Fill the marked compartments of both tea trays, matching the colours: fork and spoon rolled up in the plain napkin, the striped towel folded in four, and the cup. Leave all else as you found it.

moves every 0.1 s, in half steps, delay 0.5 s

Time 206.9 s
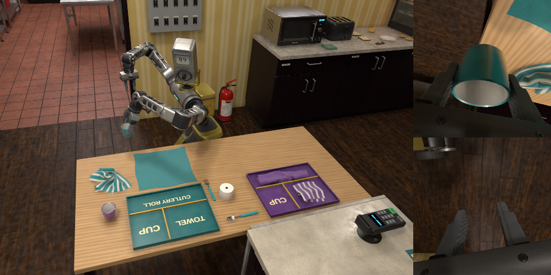C536 R379756721500600500415500447040e398711788 L391763613461591484538500408063e466719577

B536500500
B529500500
B521500500
B513500500
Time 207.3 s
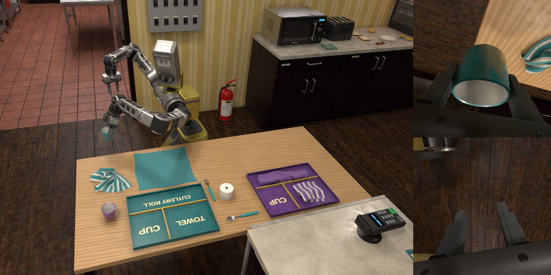C536 R355756711500600500415500447040e375711778 L368763603461591484538500408063e444719567

L503498501 B505500501
B504500511
B507500528
R498500497 B512500542
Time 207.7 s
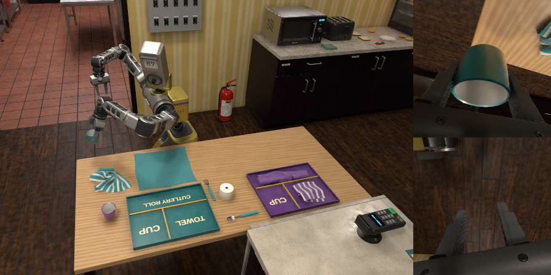C536 R341756705500600500415500447040e363711773 L353763597461591484538500408063e432719562

L501502497 B513500546
L502500499 B511501539
B506501522
R501500502
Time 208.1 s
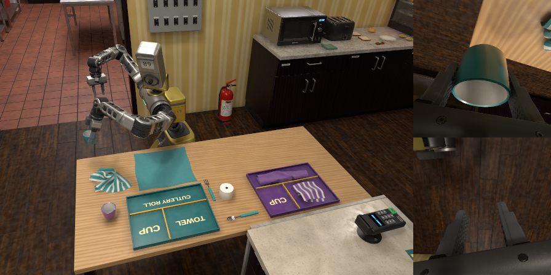C536 R338756701500600500417500444040e357711769 L355762593462591482542500409063e434719561

R500500504 L499498503 B500499500
B500499502
B501500504
B502501506
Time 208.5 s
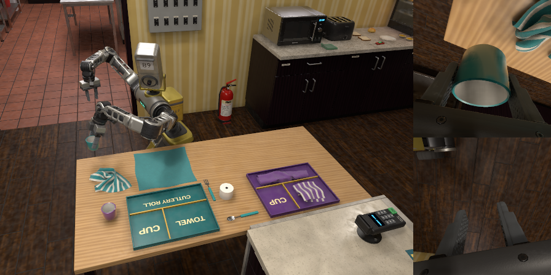C536 R333756687500600500424500435040e344711757 L361763581464591479551500414063e444719558

B503500508
B503500510
B503500510
B503500511
